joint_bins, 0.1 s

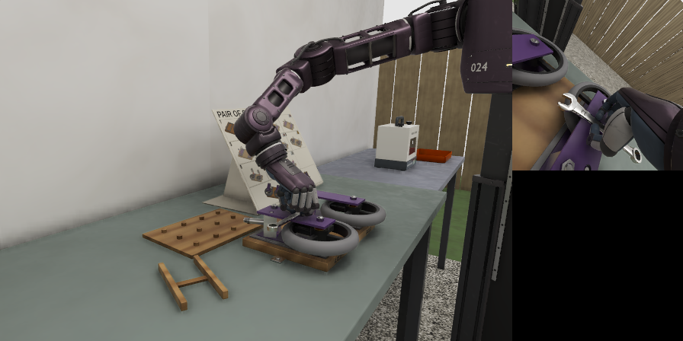R joints 74 30 -110 61 132 -66 -106, 478 -123 72, -3 -2 -100, -50 86 0, 3, tips 15 27 90, 15 49 92, 6 37 57, -8 33 51, -17 33 46. Torso joints 777. Base. Camera 836 448 307, -41 -89 -21, -91 42 1

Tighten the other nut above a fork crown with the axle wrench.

128 128 128 128 128 128 128 0 128 128 128 128 128 128 128 128 128 128 128 127 128 128 128 128 128 128 128
